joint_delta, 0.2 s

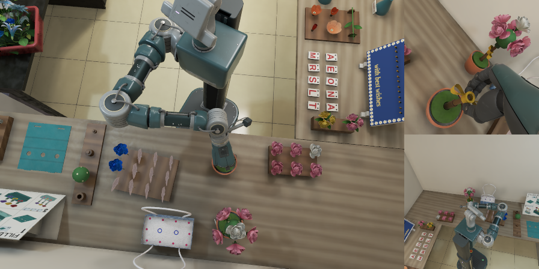R joints 101 -3 -90 113 66 -74 80, 328 252 215, -5 1 -100, 73 68 -3, 14, tips 15 32 124, 23 62 125, 7 59 125, -10 43 56, -22 41 51. Torso joints 693. Base. Camera 495 241 1238, -19 -11 -97, -49 87 0

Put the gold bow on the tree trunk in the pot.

R465496474504455504512487t500508498i500497499m500497499r500500500l501499501
